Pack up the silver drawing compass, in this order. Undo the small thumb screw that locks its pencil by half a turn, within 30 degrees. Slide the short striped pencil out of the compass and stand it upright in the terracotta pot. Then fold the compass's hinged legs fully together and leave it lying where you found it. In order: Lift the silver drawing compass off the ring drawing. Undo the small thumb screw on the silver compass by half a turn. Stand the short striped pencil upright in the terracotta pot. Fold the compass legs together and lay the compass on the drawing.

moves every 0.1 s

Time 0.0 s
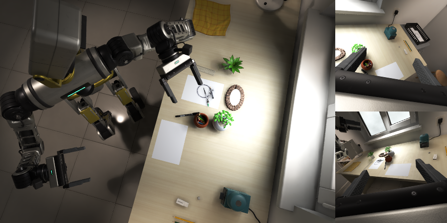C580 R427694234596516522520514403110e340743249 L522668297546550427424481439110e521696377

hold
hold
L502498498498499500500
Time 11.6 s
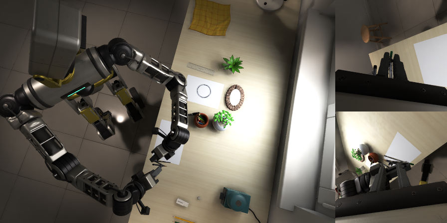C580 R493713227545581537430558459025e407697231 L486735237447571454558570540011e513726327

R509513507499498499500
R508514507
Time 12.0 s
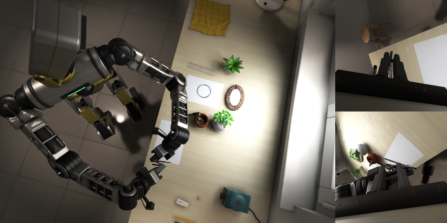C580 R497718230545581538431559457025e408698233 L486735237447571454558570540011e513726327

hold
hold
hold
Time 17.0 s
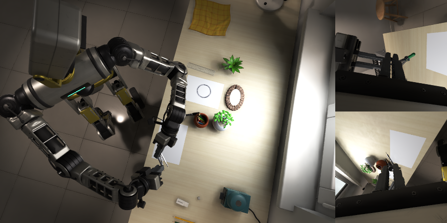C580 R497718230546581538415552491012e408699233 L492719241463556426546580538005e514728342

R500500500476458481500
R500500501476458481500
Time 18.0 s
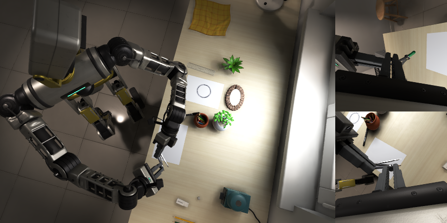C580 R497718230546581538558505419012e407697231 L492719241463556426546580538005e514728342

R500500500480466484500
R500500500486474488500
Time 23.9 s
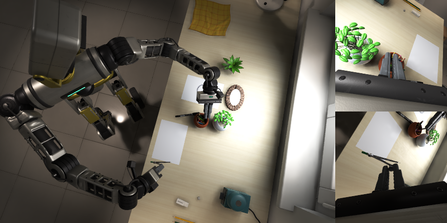C580 R497718230546581538564441549012e406695230 L552742287499556417401488493006e499733377

L499511500
L499506500
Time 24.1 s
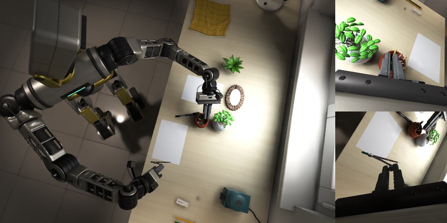C580 R497718230546581538564441549012e406695230 L552745287499556417401488493006e498734376

hold
L500500500
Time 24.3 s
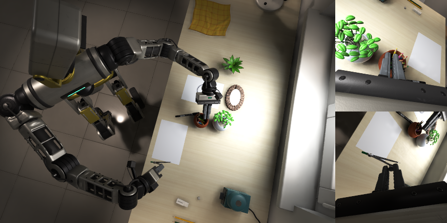C580 R497718230546581538564441549012e406695230 L551745287499556417401488493006e498734377

hold
hold
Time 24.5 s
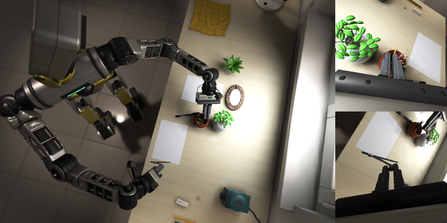C580 R497718230546581538564441549012e406695230 L552746287499556417401488493006e498734377

hold
L500500500500500500510
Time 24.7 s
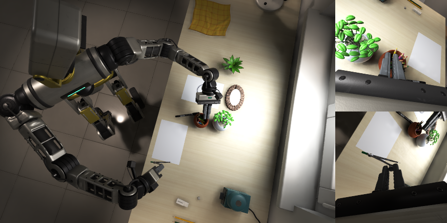C580 R497718230546581538564441549012e406695230 L552746287499556417401488493006e498734376

hold
hold
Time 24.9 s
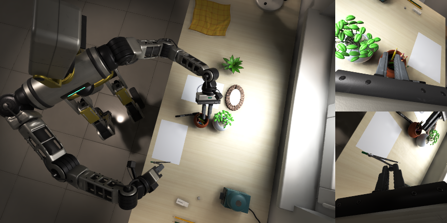C580 R497718230546581538564441549012e406695230 L552746287499556417401488493016e498734376

hold
hold
hold
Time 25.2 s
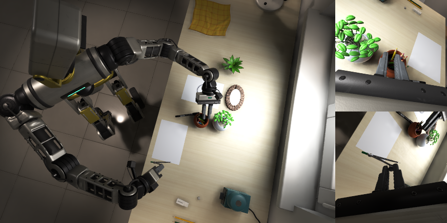C580 R497718230546581538564441549012e406695230 L552746287499556417401488493016e498734376

L500487504
L500473507500501499500
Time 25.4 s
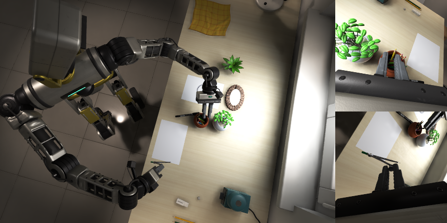C580 R497718230546581538564441549012e406695230 L552742288499556417401489494016e499733377

L495466505499505496500
L490468501498509493518
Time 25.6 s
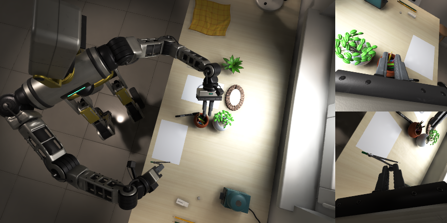C580 R497718230546581538564441549012e406695230 L550734289497555417400492498016e500731378

L488477496498512490500
L486487492497513488500
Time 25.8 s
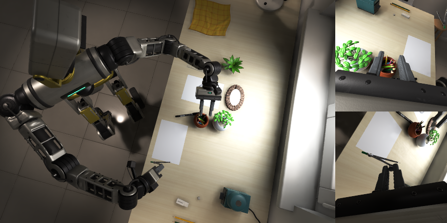C580 R497718230546581538564441549012e406695230 L547730288494555416400501508034e502729378

L485493490496514487500
L484496489496514488500
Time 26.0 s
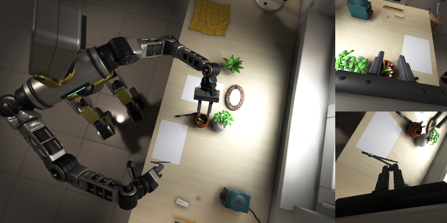C580 R497718230546581538564441549012e406695230 L544729286490553416402511518034e502730378

L485498488497514488500
L485498488497514488500
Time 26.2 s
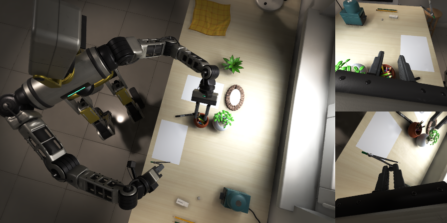C580 R497718230546581538564441549012e406695230 L541728283486552416406520528034e503730377

L485497489497514488500
L484498489497514487500
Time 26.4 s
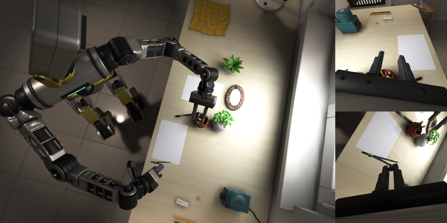C580 R497718230546581538564441549012e406695230 L537728280482552416412530537034e503730375

L484498488497514487500
L484498488497514488500e504502491
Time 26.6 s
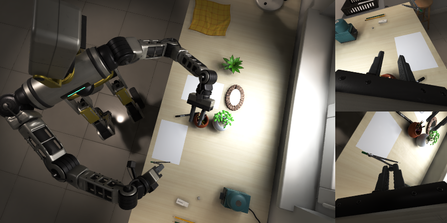C580 R497718230546581538564441549012e406695230 L534727278478552417420539546034e504730374

L484498489497514488500
L484498488496514488500
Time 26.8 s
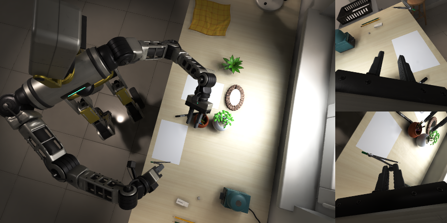C580 R497718230546581538564441549012e406696230 L530727275475552419429547553034e505730372

L484498488496514488500
L484498488497514488500
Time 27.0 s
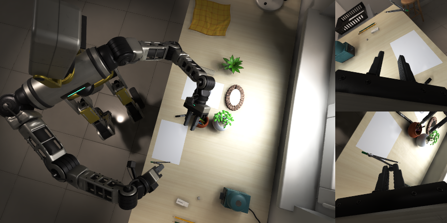C580 R497718230546581538564441549012e406696230 L527726272471553420440555558034e506730370

L483498488497514488500
L483498488497514487500
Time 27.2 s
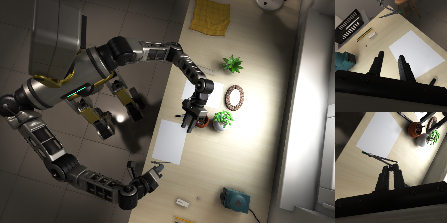C580 R497718230546581538564441549012e406695230 L523726270467554422452561563034e508729368

L483498488497514487500
L483498488497514488500
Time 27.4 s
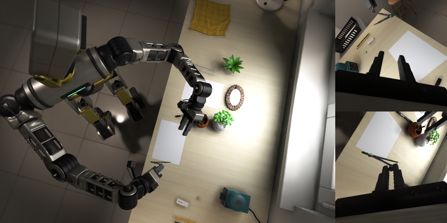C580 R497718230546581538564441549012e406695230 L519726267464556425465567566034e510728366

L483499487497514488500
L483499487497514488500
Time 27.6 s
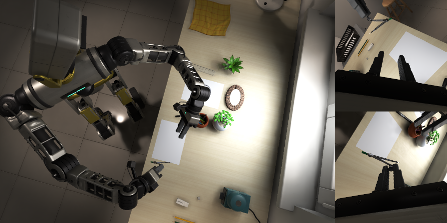C580 R497718230546581538564441549012e406696230 L515726264462558428479571568034e512728363

L483498488496514488500
L483498488496514488500
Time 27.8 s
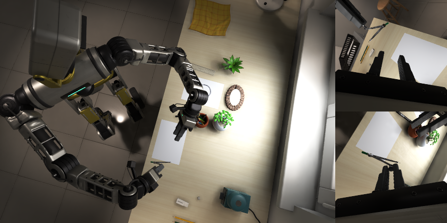C580 R497718230546581538564441549012e406696230 L512725261460559430493574567034e513727360

L482498487497514488500
L482498487497514488500
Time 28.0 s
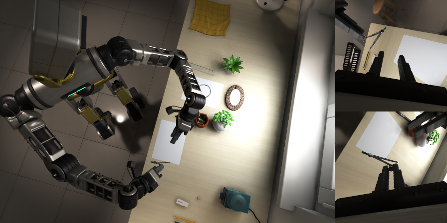C580 R497718230546581538564441549012e406696230 L508725258458562434507575565034e514726357

L483498487497514488500e503500479
L483498487497513487500
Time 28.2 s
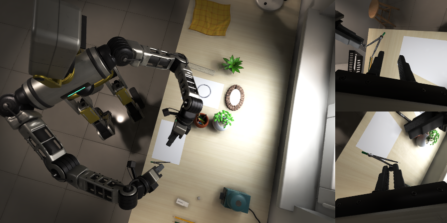C580 R497718230546581538564441549012e406695230 L504724255457564437521575562034e515726352

L483498487496513487500
L483499487496514488500
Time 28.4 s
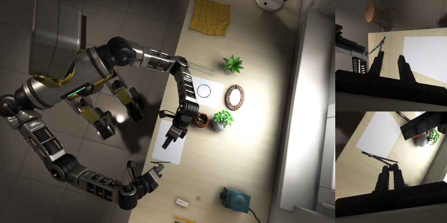C580 R497718230546581538564441549012e406695230 L500724253457567439535574557034e516726348

L483499486497514488500
L484500485497514488500
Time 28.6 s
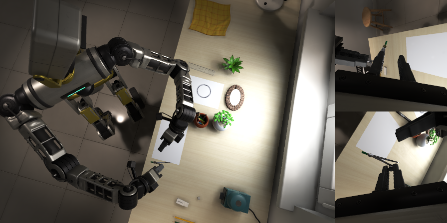C580 R497718230546581538564441549012e406695230 L497724249457570443548571551034e517725343

L485504482497514488500
L488509480497513488500
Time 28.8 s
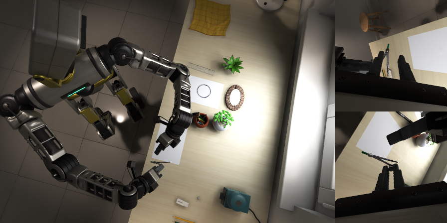C580 R497718230546581538564441549012e406695230 L493725245458572446559567544034e517724337

L491512479497511490500
L495513481498508493500
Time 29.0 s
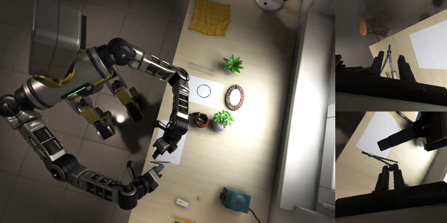C580 R497718230546581538564441549012e406695230 L492728240459574447567564538034e516724332

L498508489
hold
